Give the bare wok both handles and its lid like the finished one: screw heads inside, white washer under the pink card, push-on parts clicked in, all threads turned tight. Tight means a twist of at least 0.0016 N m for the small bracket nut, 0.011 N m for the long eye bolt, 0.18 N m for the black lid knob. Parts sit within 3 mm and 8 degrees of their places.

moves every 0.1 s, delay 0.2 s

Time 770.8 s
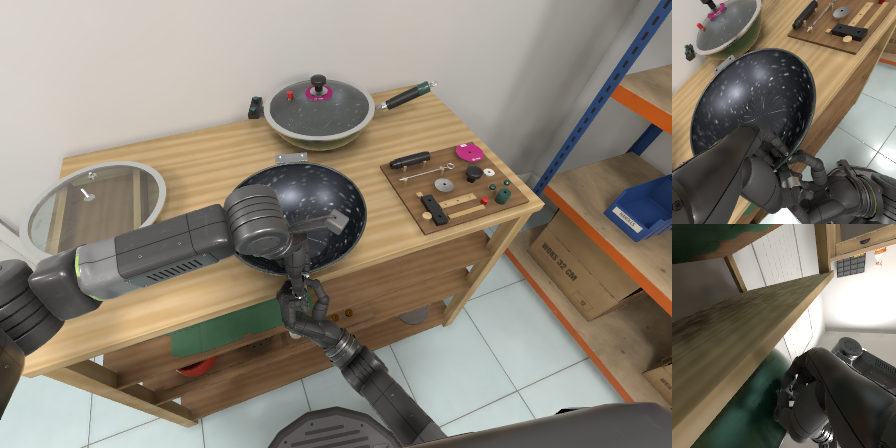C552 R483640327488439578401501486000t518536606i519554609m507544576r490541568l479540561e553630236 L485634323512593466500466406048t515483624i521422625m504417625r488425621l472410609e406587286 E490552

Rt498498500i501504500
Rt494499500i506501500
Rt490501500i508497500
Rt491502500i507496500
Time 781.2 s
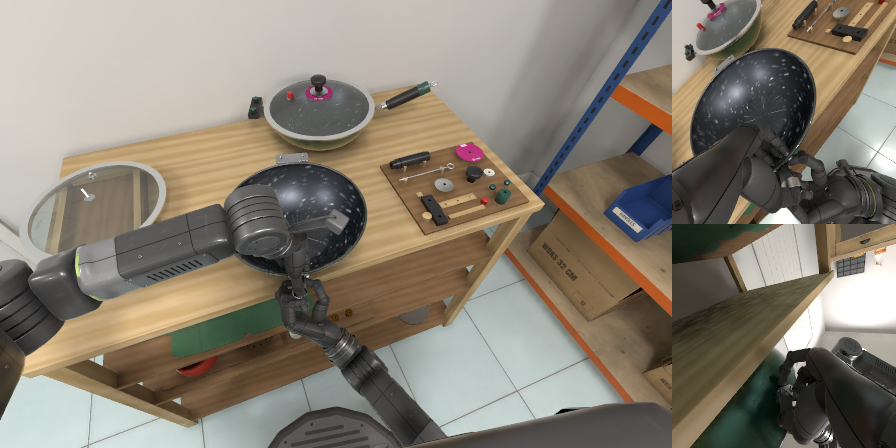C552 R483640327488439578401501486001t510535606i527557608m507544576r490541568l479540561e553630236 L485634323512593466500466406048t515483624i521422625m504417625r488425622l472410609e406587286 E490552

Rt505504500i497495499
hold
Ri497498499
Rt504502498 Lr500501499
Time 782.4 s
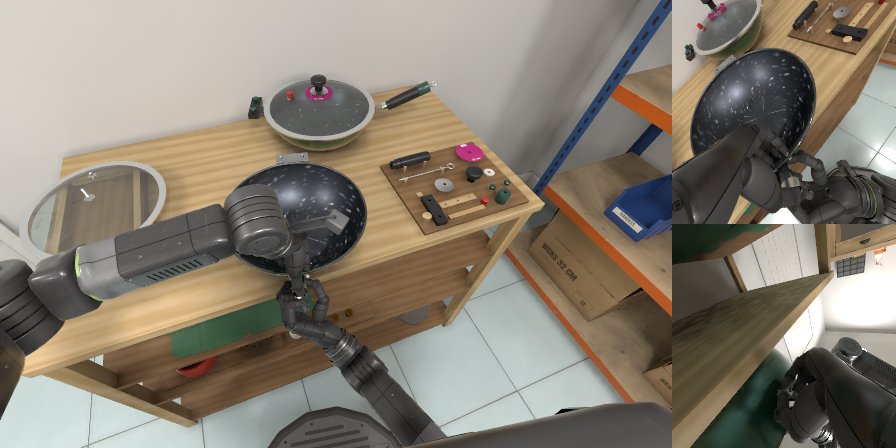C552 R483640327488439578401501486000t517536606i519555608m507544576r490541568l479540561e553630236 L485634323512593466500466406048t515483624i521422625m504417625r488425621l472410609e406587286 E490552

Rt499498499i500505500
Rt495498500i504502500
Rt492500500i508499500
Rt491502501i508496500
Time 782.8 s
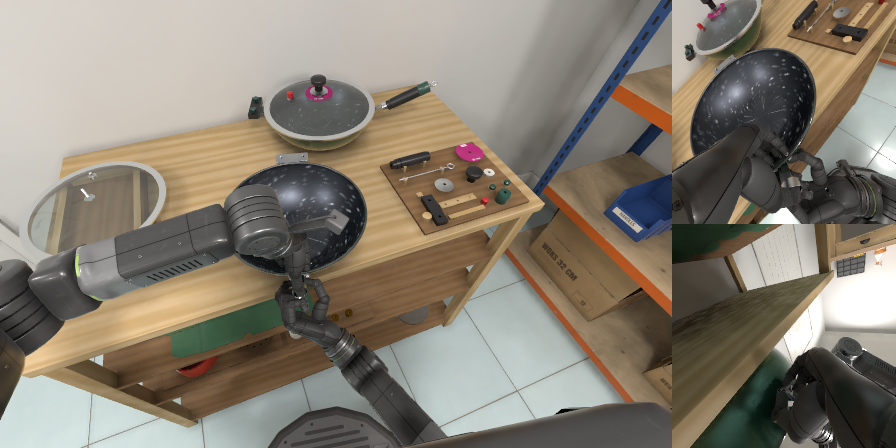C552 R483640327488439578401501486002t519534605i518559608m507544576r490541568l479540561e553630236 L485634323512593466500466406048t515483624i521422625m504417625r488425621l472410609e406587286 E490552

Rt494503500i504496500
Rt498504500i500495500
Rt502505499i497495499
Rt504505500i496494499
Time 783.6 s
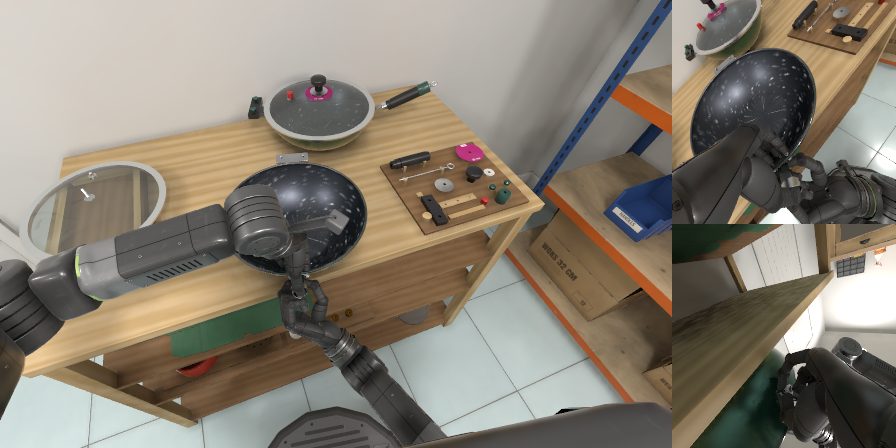C552 R483640327488439578401501486000t510538607i524553609m507544576r490541568l479540561e553630236 L485634323512593466500466406048t515483624i521422625m504417625r488425621l472410609e406587286 E490552

Rt505502498i497498498
Rt505503498i497498498
Rt504503498i497498498
Rt504503498
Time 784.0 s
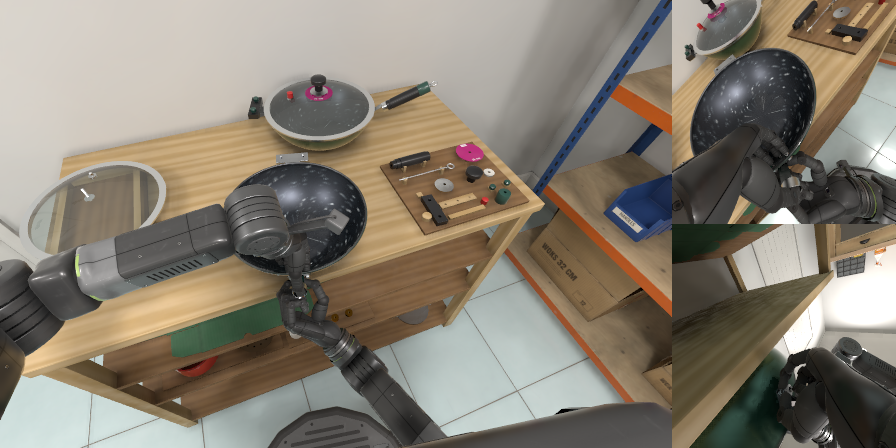C552 R483640327488439578401501486000t514537606i522554609m507544576r490541568l479540561e553630236 L485634323512593466500466406048t515483624i521422625m504417625r488425621l472410609e406587286 E490552

hold
Rt502499500i499501500
Rt502498500i499504500
Rt501497500i499505500
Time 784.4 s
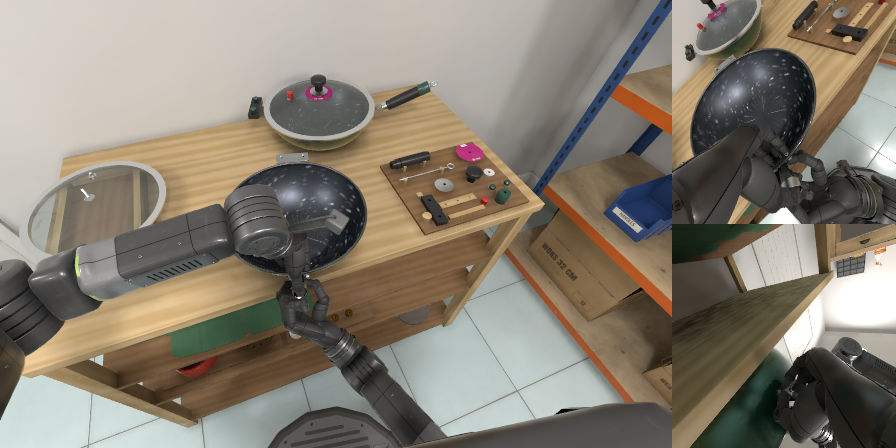C552 R483640327488439578401501486000t517536606i519555608m507544576r490541568l479540561e553630236 L485634323512593466500466406048t515483624i521422625m504417625r488425621l472410609e406587286 E490552

Rt497498500i502504500
Rt493499500i506500500
Rt491501500i509497500
Rt492502500
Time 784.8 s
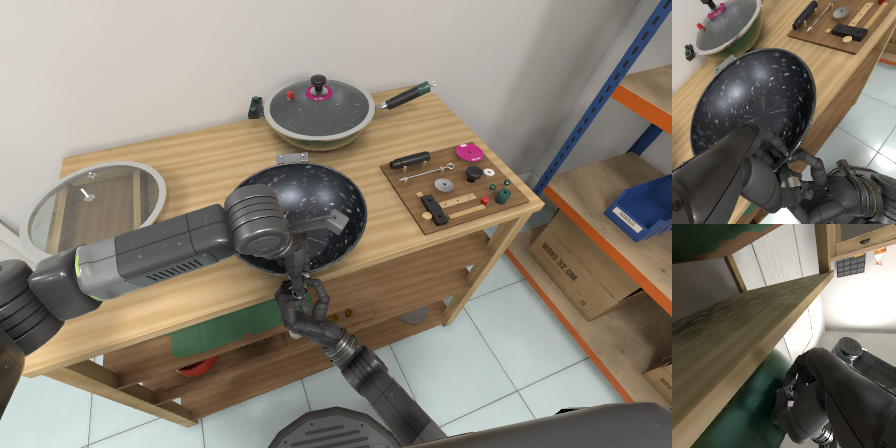C552 R483640327488439578401501486003t518534606i519559608m507544576r490541568l479540561e553630236 L485634323512593466500466406048t515483624i521422625m504417625r488425621l472410609e406587286 E490552

Rt497504500i502496500
Rt501505499i498495499
Rt504506499i496494499
Rt504504500
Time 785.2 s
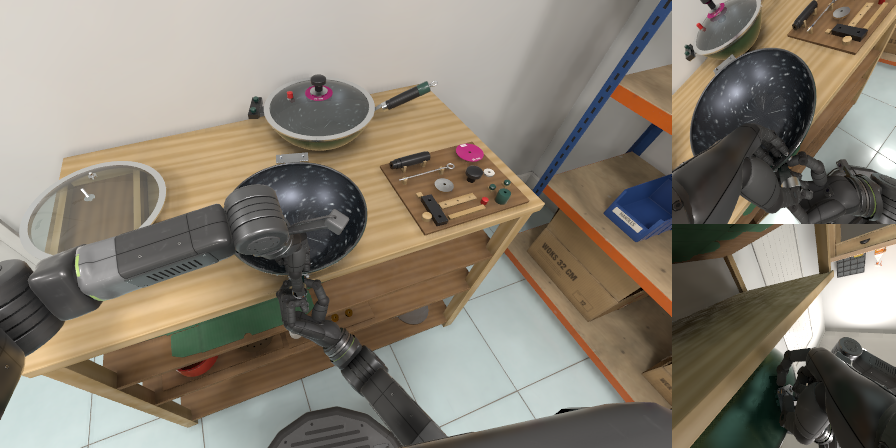C552 R483640327488439578401501486000t508536606i527556608m507544576r490541568l479540561e553630236 L485634323512593466500466406048t515483624i521422625m504417625r488425621l472410609e406587286 E490552

hold
Rt504502499i498498499
Rt504502498
Rt505502498i497498498 Lm500504499
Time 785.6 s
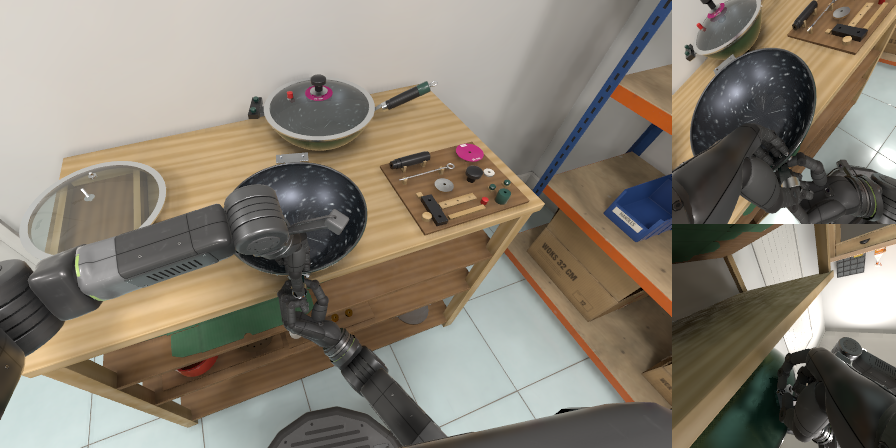C552 R483640327488439578401501486000t511538607i524553609m507544576r490541568l479540561e553630236 L485634323512593466500466406048t515483624i521422625m504417625r488425621l472410609e406587286 E490552

Rt505502498i497498498
Rt505503498i497498498
Rt504503498
Rt503503498 Lm500504500
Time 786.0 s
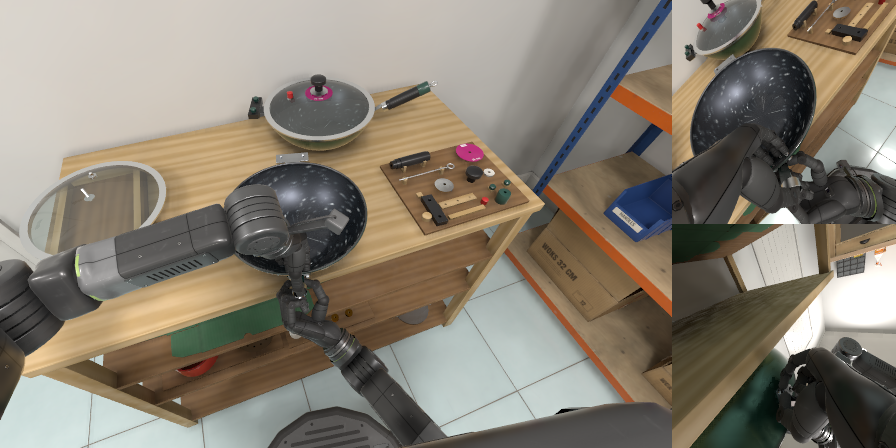C552 R483640327488439578401501486000t515537606i522554609m507544576r490541568l479540561e553630236 L485634323512593466500466406048t515483624i521422625m504417625r488425621l472410609e406587286 E490552

Rt502500500i499501500
Rt502498500i499504500
Rt502497499i499505500
Rt499497500i501504500
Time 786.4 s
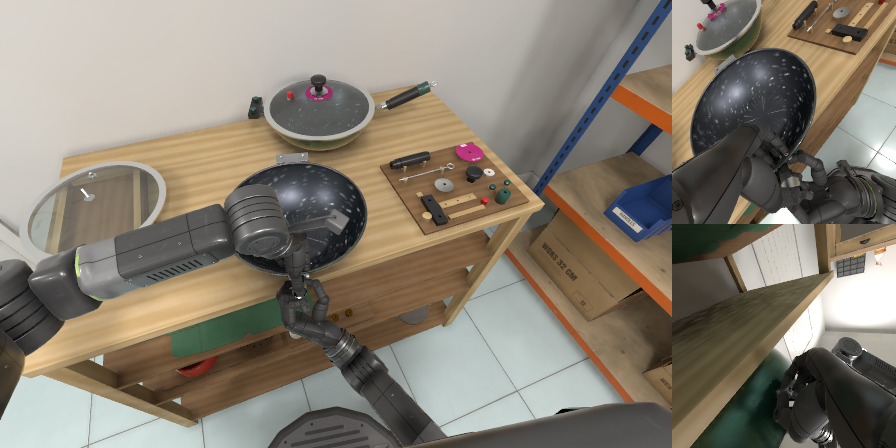C552 R483640327488439578401501486000t518536606i519555608m507544576r490541568l479540561e553630236 L485634323512593466500466406048t515483624i521422625m504417625r488425621l472410609e406587286 E490552

Rt494499500i504501500
Rt491501500i508498500
Rt491503500i507496500
Rt495503500i504496500
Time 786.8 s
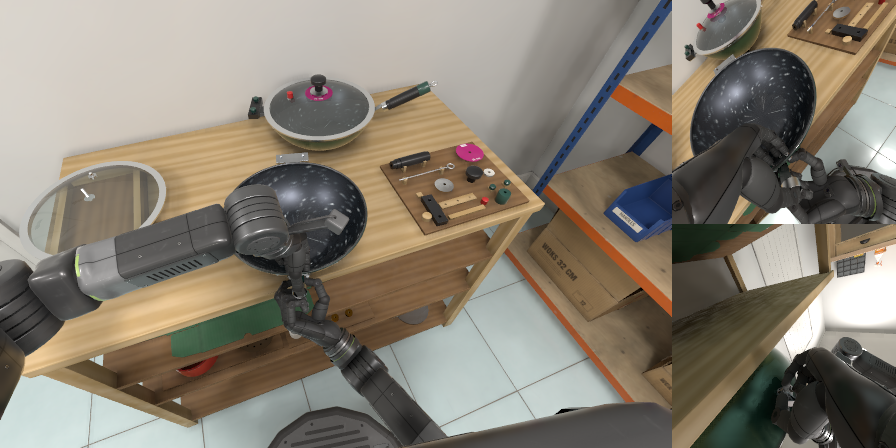C552 R483640327488439578401501486004t517533606i520559608m507544576r490541568l479540561e553630236 L485634323512593466500466406048t515483624i521422625m504417625r488425621l472410609e406587286 E490552

Rt500504500i500495499
Rt503505500i497495499
Rt504505499i496495499
hold
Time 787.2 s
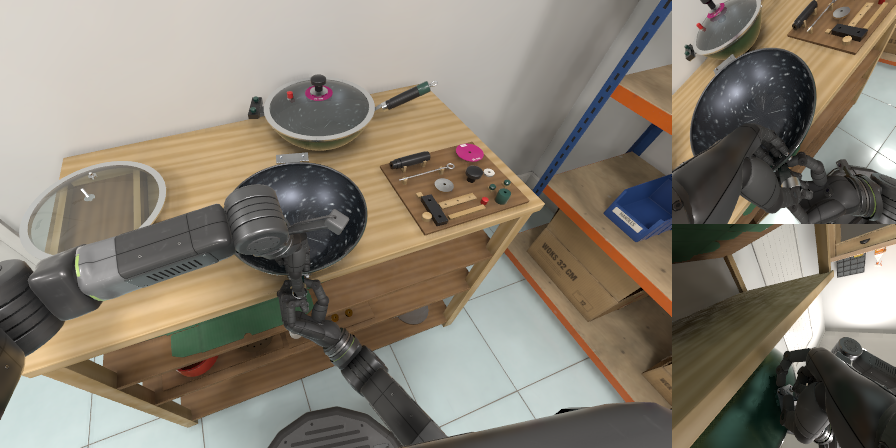C552 R483640327488439578401501486000t510538606i526554608m507544576r490541568l479540561e553630236 L485634323512593466500466406048t515483624i521422625m504417625r488425621l472410609e406587286 E490552

Rt504502499i498498499
Ri498498498
Rt504502498i497498498
Rt505502498i497498498
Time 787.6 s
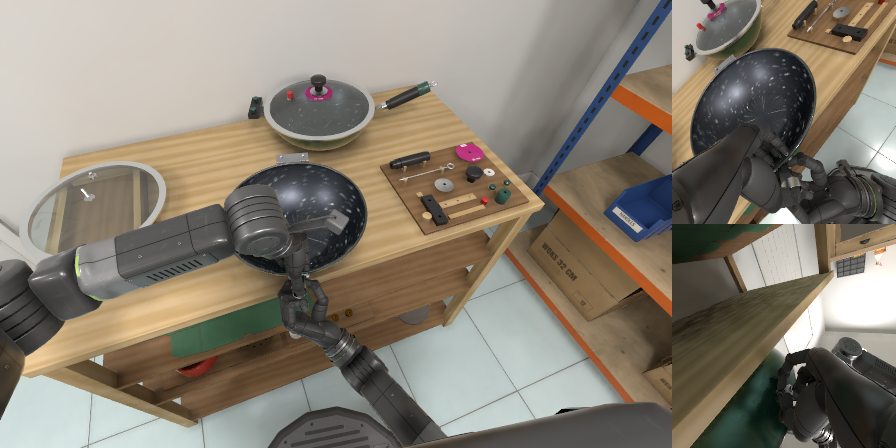C552 R483640327488439578401501486000t511538607i524553609m507544576r490541568l479540561e553630236 L485634323512593466500466406048t515483624i521422625m504417625r488425621l472410609e406587286 E490552

Rt505503498i497498498
Rt505503498i498498498
hold
Rt503503498i499497499
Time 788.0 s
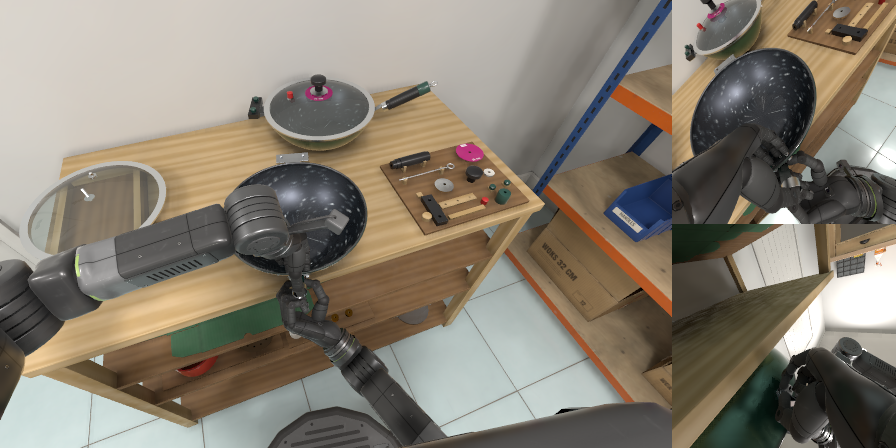C552 R483641327488439578401501486000t516537606i520554608m507544576r490541568l479540561e553630236 L485634323512593466500466406048t515483624i521422625m504417625r488425621l472410609e406587286 E490552

Rt501498500i499502500
Rt501497499i499505500 Lr500500501
hold
Rt497499500i503503500 Lr500501500
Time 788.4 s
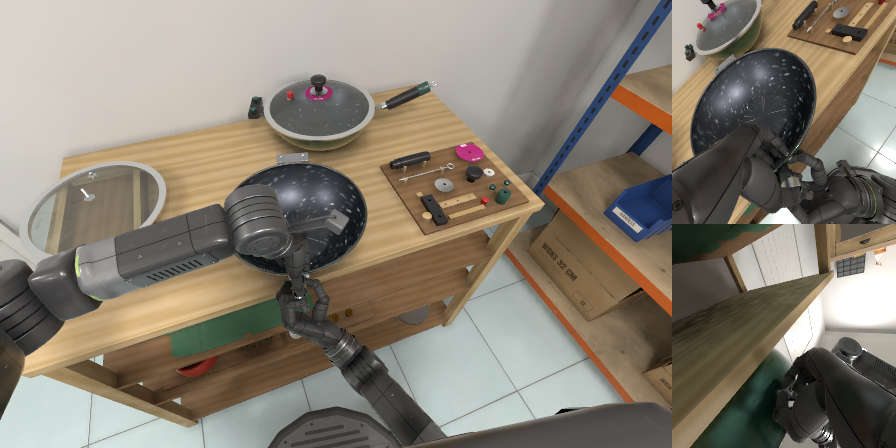C552 R483640327488439578401501486000t518536606i519555608m507544576r490541568l479540561e553630236 L485634323512593466500466406048t515483624i521422625m504417625r488425621l472410609e406587286 E490552

Rt492500500i507499500
Rt490502501i509497500
Rt492503500i505496500
Rt498504500i501496500
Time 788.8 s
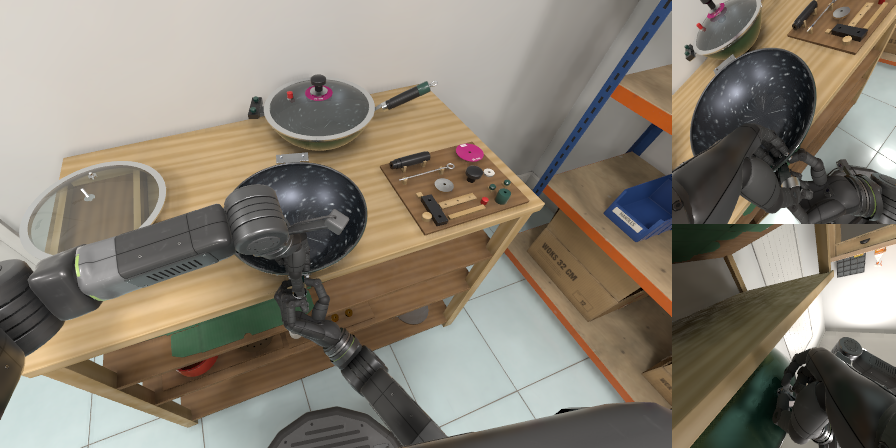C552 R483640327488439578401501486003t515534606i522559608m507544576r490541568l479540561e553630236 L485634323512593466500466406048t515483624i521422625m504417625r488425622l472410609e406587286 E490552

Rt503505499i498495499
Rt505505499i497494499
Ri497496499
hold
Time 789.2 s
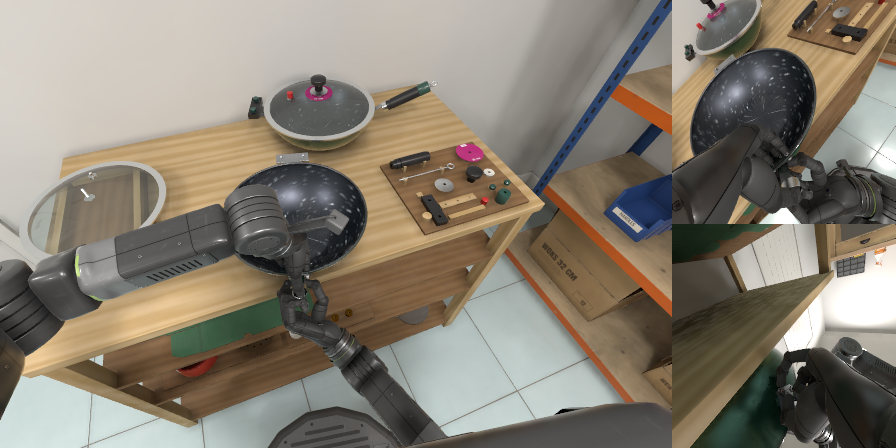C552 R483640327488439578401501486000t510538606i526554608m507544576r490541568l479540561e553630236 L485634323512593466500466406048t515483624i521422625m504417625r488425622l472410609e406587286 E490552

hold
Rt503502499
Ri498498498
Rt504502498
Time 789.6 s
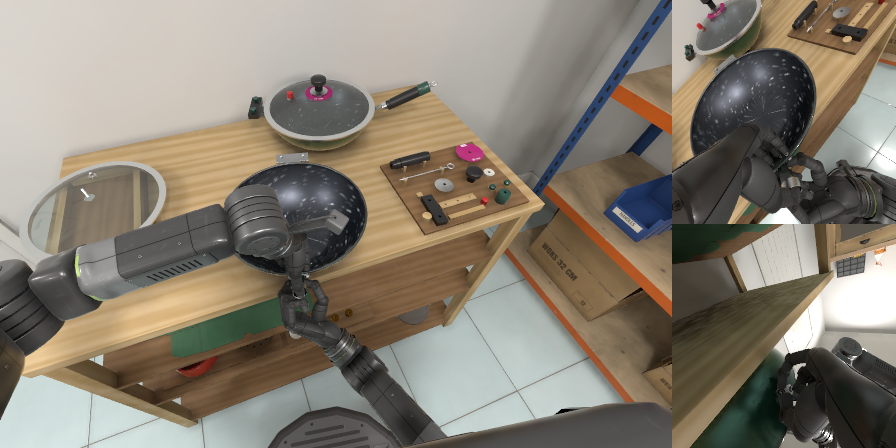C552 R483640327488439578401501486000t511538607i525552609m507544576r490541568l479540561e553630236 L485634323512593466500466406048t515483624i521422625m504417625r488425622l472410609e406587286 E490552

Ri498498498
Rt504503498i498498498
hold
Rt500500499i499501500
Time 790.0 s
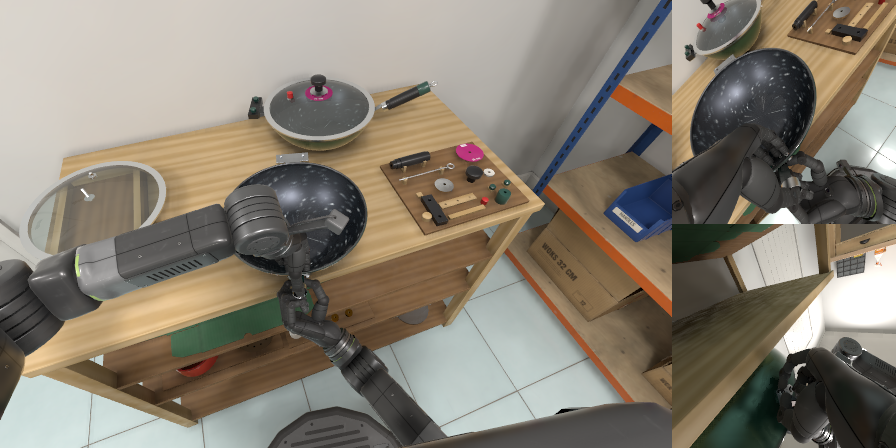C552 R483640327488439578401501486000t513537606i523553608m507544576r490541568l479540561e553630236 L485634323512593466500466406048t515483624i521422625m504417625r488425622l472410609e406587286 E490552

Rt498498500i501504500
Rt498497500i502504500
Rt497498500i503503500
Rt496500500i503500500
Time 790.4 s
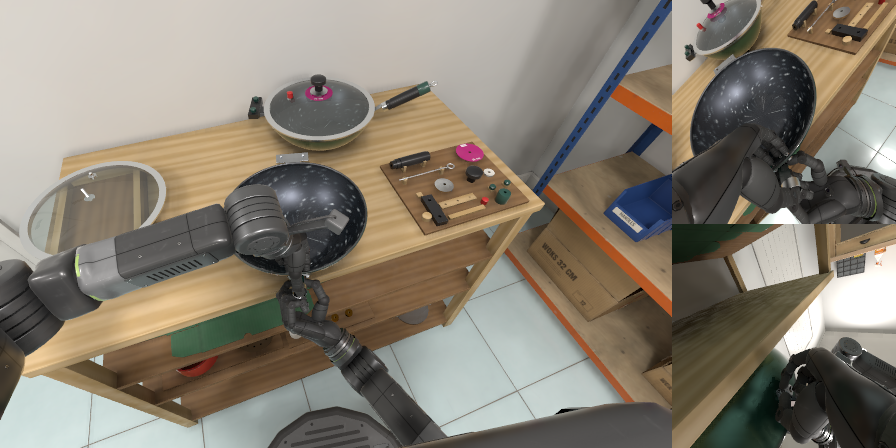C552 R483640327488439578401501486000t514536606i522555608m507544576r490541568l479540561e553630236 L485634323512593466500466406048t515483624i521422625m504417625r488425622l472410609e406587286 E490552

Rt496501500i504498500
Rt496501500
Rt499502500i501497500
Rt502504499i498496499
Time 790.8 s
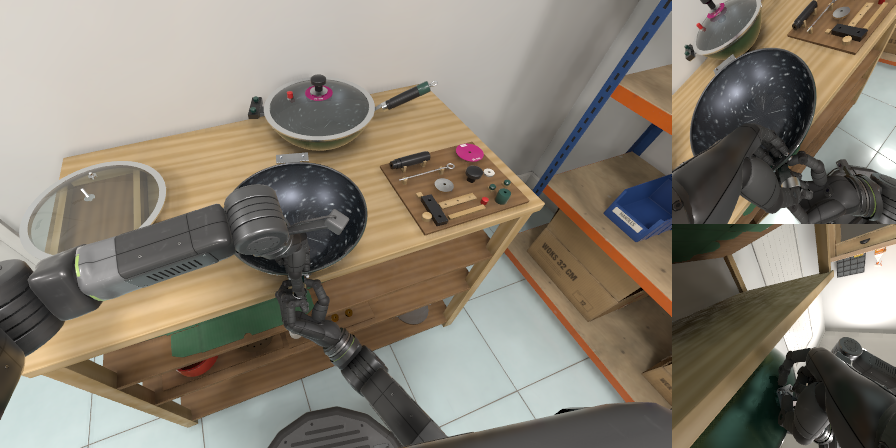C552 R483640327488439578401501486001t510535606i526557608m507544576r490541568l479540561e553630236 L485634323512593466500466406048t515483624i521422625m504417625r488425622l472410609e406587286 E490552

Rt504506499i496494499
Rt504504500
hold
Rt503503499
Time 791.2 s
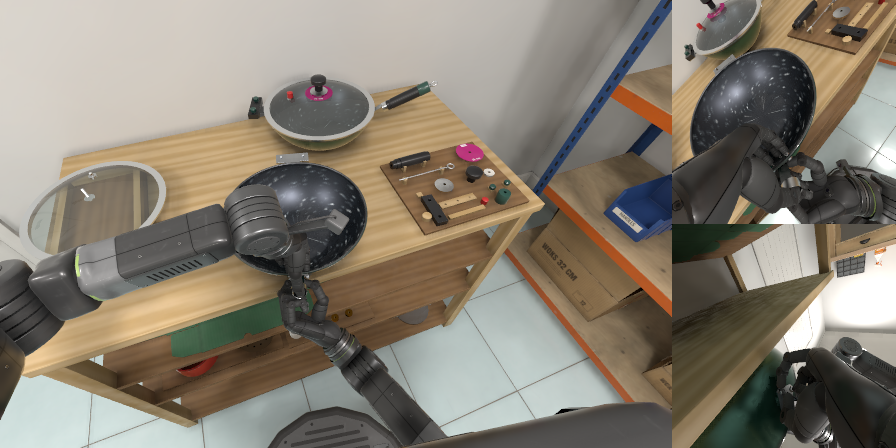C552 R483640327488439578401501486000t510539606i525552608m507544576r490541568l479540561e553630236 L485634323512593466500466406048t515483624i521422625m504417625r488425622l472410609e406587286 E490552

hold
hold
Ri498498498
hold
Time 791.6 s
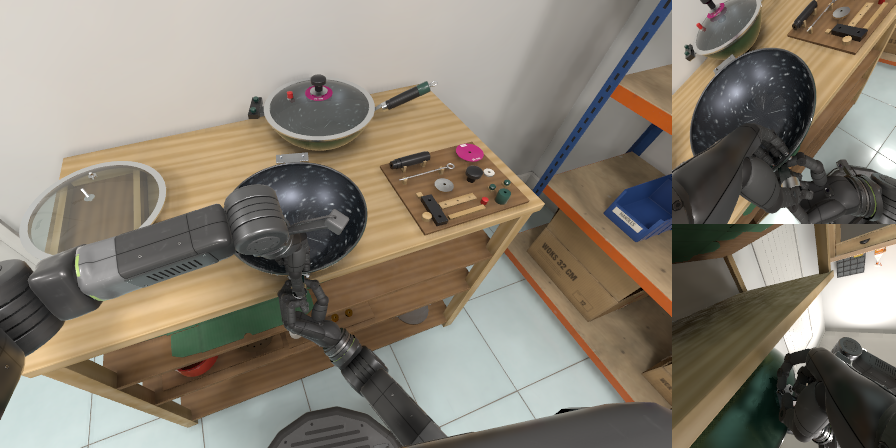C552 R483640327488439578401501486000t511538607i525552609m507544576r490541568l479540561e553630236 L485634323512593466500466406048t515483624i521422625m504417625r488425622l472410609e406587286 E490552

Rt503503498
hold
hold
Rt500502499i500499499
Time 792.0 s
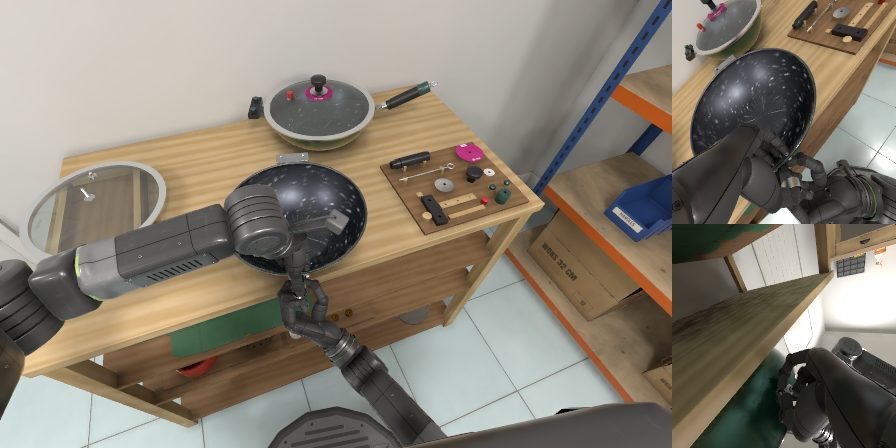C552 R483640327488439578401501486000t512538607i524553609m507544576r490541568l479540561e553630236 L485634323512593466500466406048t515483624i521422625m504417625r488425622l472410609e406587286 E490552

Rt498499499i502502499
Rt497498499i503503500
Rt499497499i502504500
Rt502497500i498504500
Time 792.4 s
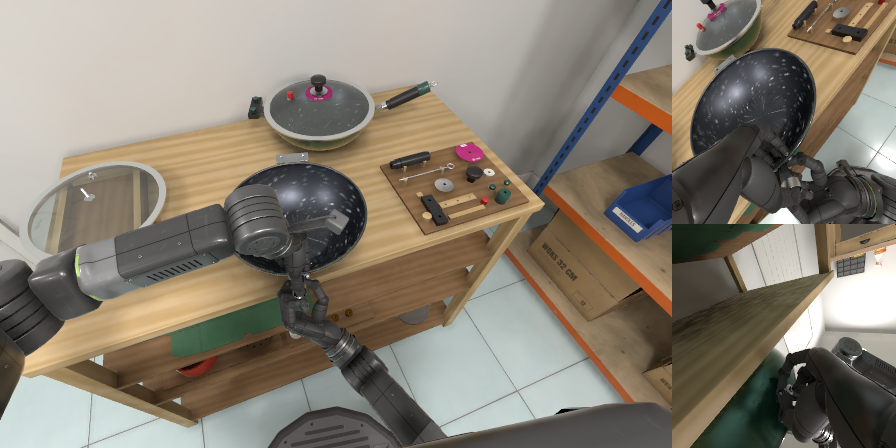C552 R483640327488439578401501486000t511538606i524553608m507544576r490541568l479540561e553630236 L485634323512593466500466406048t515483624i521422625m504417625r488425622l472410609e406587286 E490552

Rt506497500i494504500
Rt507498500i493502500
Rt499500500i501500500
Rt499500501i500501500m500500499r500500499l500499499
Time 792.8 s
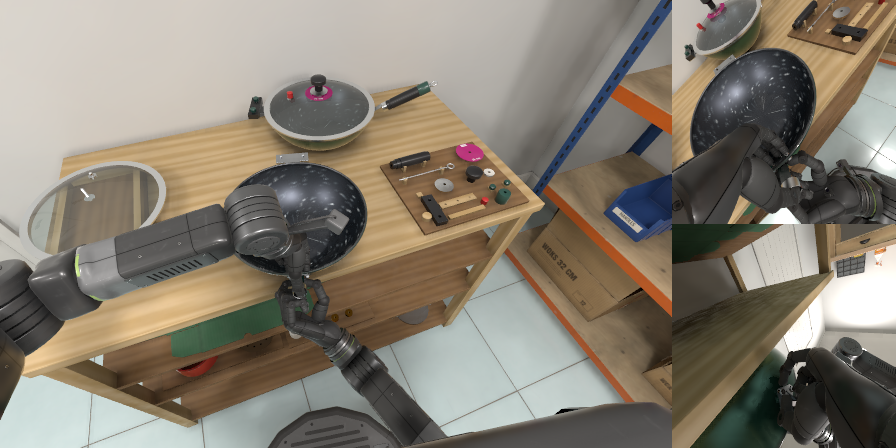C552 R483640327488439578401501486002t513534606i523559608m507544576r490541568l479540561e553630236 L485634323512593466500466406048t515483624i521422625m504417625r488425622l472410609e406587286 E490552

Rt502499501i498502500m499499499r500500498
Ri496502500
Rr500499499
Ri499500500
